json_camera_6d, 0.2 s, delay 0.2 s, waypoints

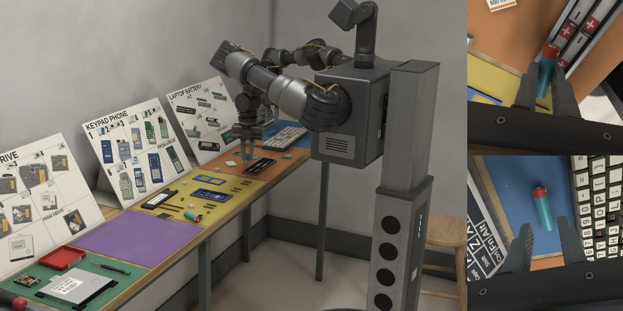R 168 -157 2748, -1 95 32, 90 15 -42, 30. L 50 3 2300, -1 95 32, 98 6 -17, 17. Base. Camera 811, 1 -95 -32
{"right": {"position": [0.168, -0.157, 2.748], "rotation": [0.446, -0.287, 0.848, 0.895, 0.148, -0.420], "gripper": 0.030}, "left": {"position": [0.050, 0.003, 2.300], "rotation": [0.178, -0.316, 0.932, 0.984, 0.063, -0.166], "gripper": 0.017}, "base": [0.000, 0.000, 0.000]}

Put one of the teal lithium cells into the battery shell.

{"right": {"position": [0.168, -0.157, 2.748], "rotation": [0.446, -0.287, 0.848, 0.895, 0.149, -0.420], "gripper": 0.030}, "left": {"position": [0.065, 0.000, 2.312], "rotation": [0.430, -0.287, 0.856, 0.903, 0.143, -0.405], "gripper": 0.011}, "base": [0.000, 0.000, 0.000]}
